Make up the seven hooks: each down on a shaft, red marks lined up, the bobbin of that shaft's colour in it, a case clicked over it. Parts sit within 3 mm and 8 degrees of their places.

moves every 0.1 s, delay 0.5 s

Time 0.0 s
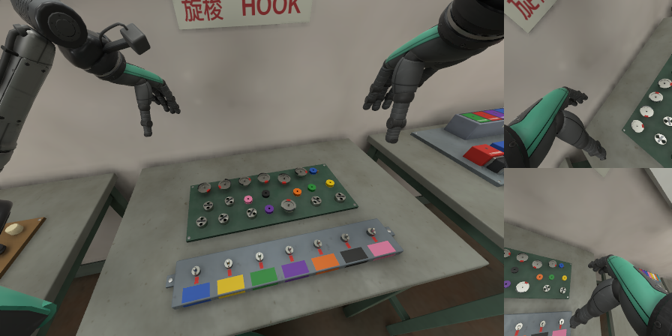C542 R555534319500600501520499598096t515488623i521606624m504606625r487607622l472604602e614525253 L443547346500600500480500402096t515512623i521394624m504394625r487393622l472396602e391552276

hold
B499497505
B497489517
B494477533
B492466548
L504497497 B491457559
B490452567
B489451570
B490452569
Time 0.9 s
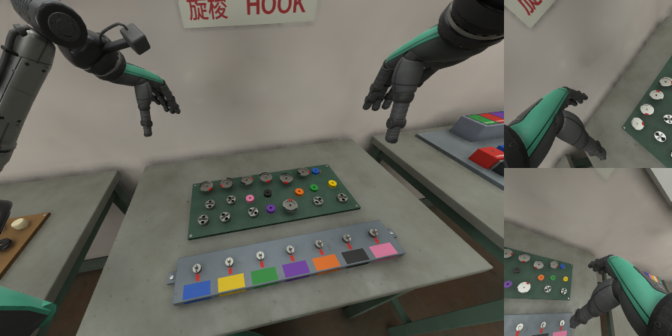C543 R555534319500600500520500598096t515488623i521606624m504606625r487607622l472604602e615525252 L443547346501600499480499402096t515512623i521394624m504394625r487393622l472396602e392552277

B491456563
B492463554
R500500501 B494473540
B496484524
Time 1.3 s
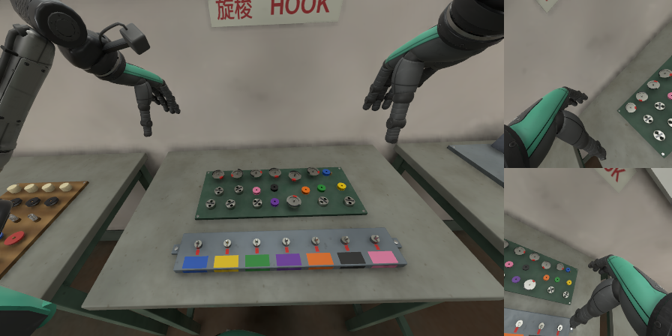C542 R555534319500600501520499598096t515488623i521606624m504606625r487607622l472604602e613525252 L443547346500600500480500402096t515512623i521394624m504394625r487393622l472396602e391552281

hold
hold
hold
hold
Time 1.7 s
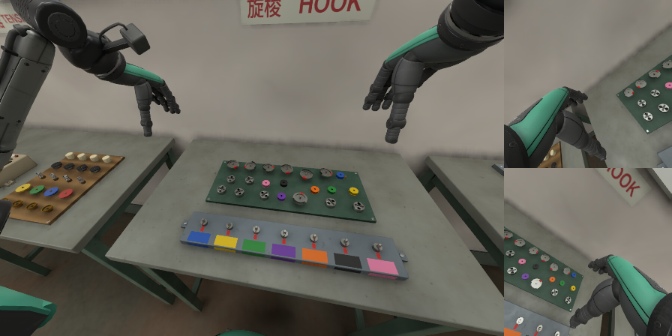C542 R554534319500600501520499598096t515488623i521606624m504606625r487607622l472604602e613525253 L443547346500600500480500402096t515512623i521394624m504394625r487393622l472396602e390552279

hold
hold
R500501500 L500501500
Re501497497 Le498496496
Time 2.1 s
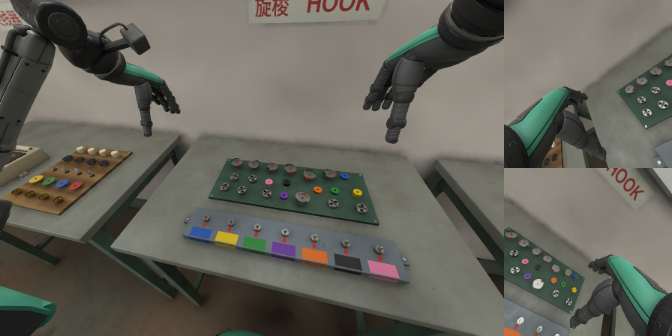C542 R555534319500600500520500598096t515488623i521606624m504606625r487607622l472604602e615525253 L443547346500600500480500402096t515512623i521394624m504394625r487393622l472396602e392552276

Re501493495 Le497492492
Re501489492 Le497488489
Re501489491 Le497487488
R500501499e501488491 Le496486488
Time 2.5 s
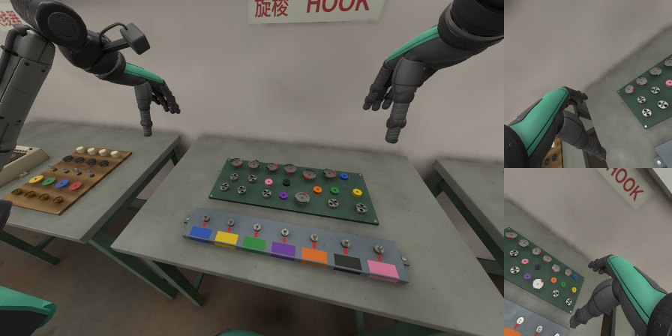C542 R555534319500600501520499598096t515488623i521606624m504606625r487607622l472604602e614525254 L443547346500600500480500402096t515512623i521394624m504394625r487393622l472396602e391552276

Re501488492 Le496485489
Re501488492 Le497486490
R500500500e501489493 L500500501e498488491
R500499499e501491495 L500499500e499491494
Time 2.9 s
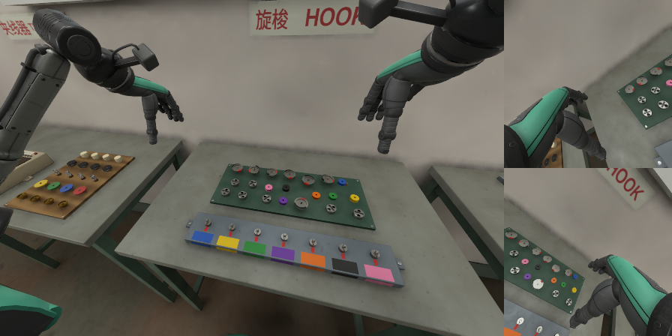C541 R555540322500600501520499598096t515488623i521606624m504606625r487607622l472604602e615528254 L444553348500600499480499402096t515512623i521394624m504394625r487393622l472396602e391555276

R500499499e500495497 L500499499e499494497
hold
hold
hold
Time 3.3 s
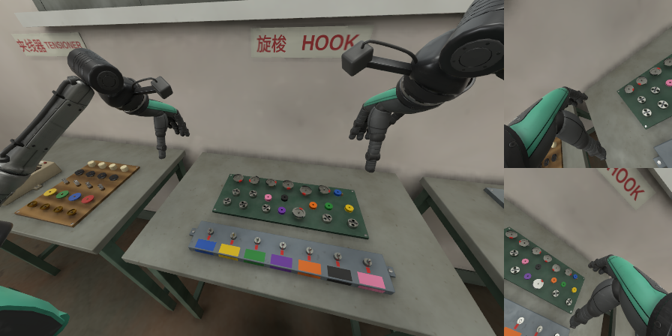C539 R556549325500600500520500598096t515488623i521606624m504606625r487607622l472604602e616532254 L444562352500600499480499402096t515512623i521394624m504394625r487393622l472396602e391558275

hold
hold
hold
Lr500504501
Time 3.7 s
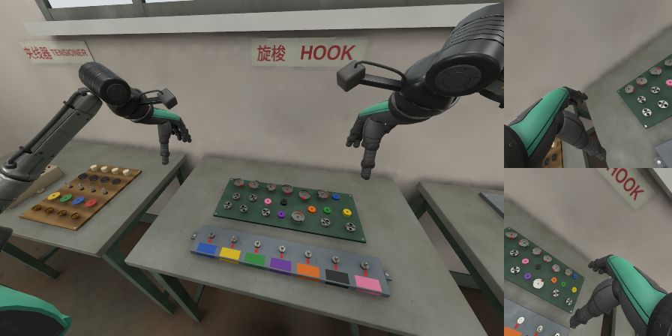C539 R556552326500600500520500598096t515488623i521606624m504606625r487607622l472604602e617532253 L445565353500600499480499402096t515512623i521394624m504394625r487393622l472396602e390558274

Li501500500m501500500r500524499l501512505
Li502500500m502500500r501557481l505543504
Li502500500r502559455l507562480
Lr502537451l505549456
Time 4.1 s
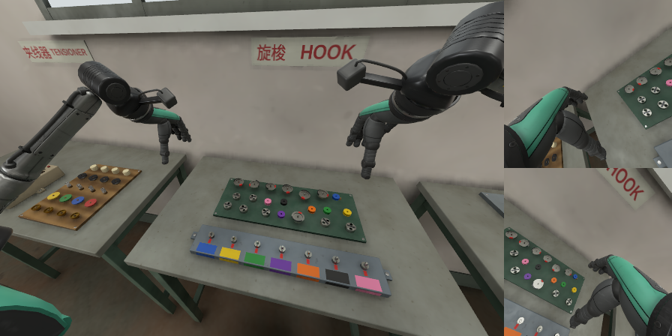C539 R556552326500600501520499598096t515488623i521606624m504606625r487607622l472604602e617532253 L445565353500600499480499402096t515512623i521394624m504394625r487393622l472396602e390558274

Ll503521459
Lr501501489l501502478
Ll500499492
Lr500500498
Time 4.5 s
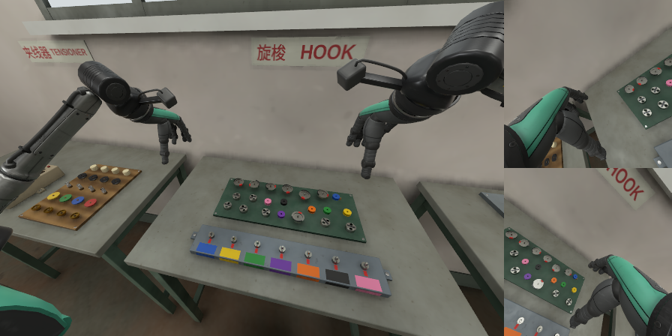C539 R556552326500600501520499598096t515488623i521606624m504606625r487607622l472604602e617532253 L445565353500600499480499402096t515512623i523395624m505394625r488438612l475426609e390558274

Rr500497501 Lr500500498l500499497
Ri501500500m501500500r500476499l501488505 Lr500500498
Ri502500500m502500500r501442481l505457504 Lr500500498
Ri502500500r502441455l507438480 Lr500500498
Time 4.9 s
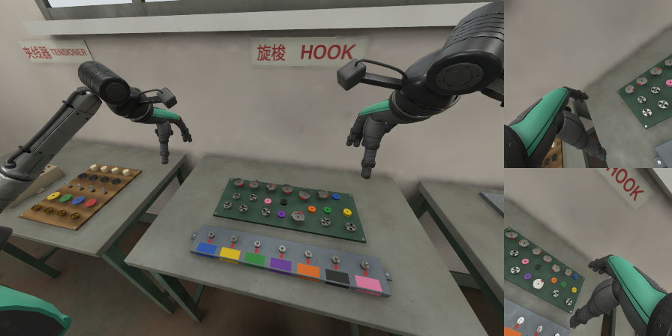C539 R556552326500600501520499598096t515488623i521606624m504606625r487607622l472604602e617532253 L445565353500600499480499402096t515512623i523394624m506394625r490460570l479462563e390558274

Rr503463450l505451456
Rl503479459
Rr501499489l501498478
Rl500501492
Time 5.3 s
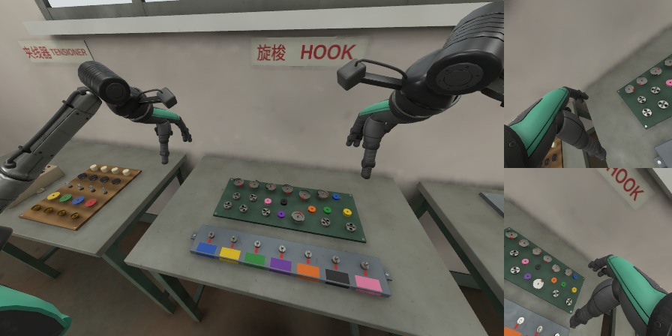C539 R556552326500600501520499598096t515488623i522605624m505606625r487590622l473596606e617532253 L445565353500600499480499402096t515512623i523394624m506394625r490460568l479461560e390558274

R500500500r500500498
R499501500499500501500r500501496l500500497
R497503499498499502500
R495506498496498504500r500500498
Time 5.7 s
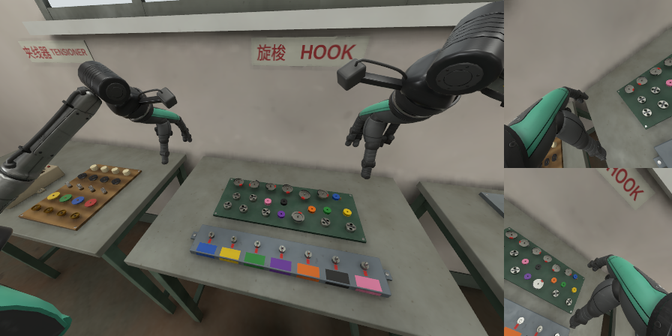C539 R556552326500600501520499598096t515488623i523606624m506606625r490540571l479538566e617532253 L445565353500600499480499402096t515512623i523394624m506394625r490460567l479460559e390558274

R493509497494498506500
R491511495492497508500e500502500
R488512494491496509500e500502500
R485513493489496512500e500502500
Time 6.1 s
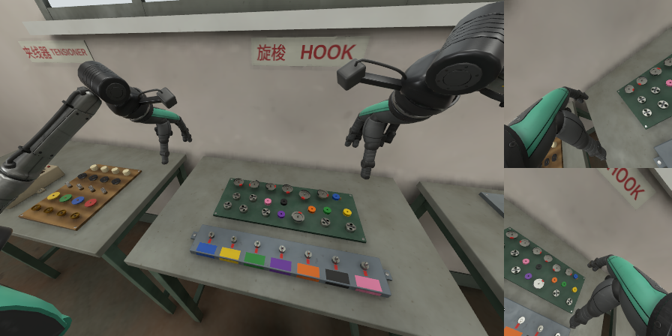C539 R556552326499600500520501598096t515488623i523606624m506606625r490540567l479539560e617532253 L445565353500600499480500402096t515512623i523394624m506394625r490460567l479460559e390558274

R482513491487496515500e500503500
R481513490486496517500e500505500
R479511490486497519500e500507500
R477507490485497522500e499507501
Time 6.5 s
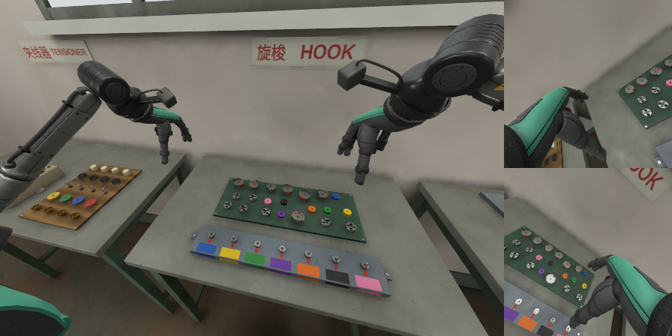C539 R552556324490599490516512598096t515488623i523606624m506606625r490540566l479539559e617534254 L445565353500600499480500402096t515512623i523394624m506394625r490460567l479460559e390558274

R476502490484498524500e499507501
R475498492483500526500e499507501
R476493495482502529500e500508499
R477487500481504531500e499509500
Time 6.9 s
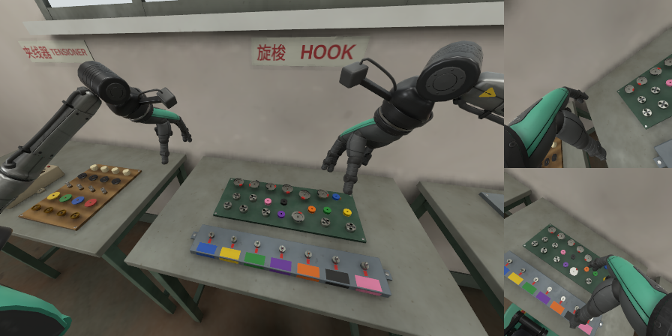C539 R544562319471591470505533594096t515488623i523606624m506606625r490540566l479539559e616535254 L445565353500600499480500402096t515512623i523394624m506394625r490460567l479460559e390558274

R478481505480508533500e499511500
R479476511478512535500e498512501
R481473519474516536500e498513501
R483470528469519537500e496514503
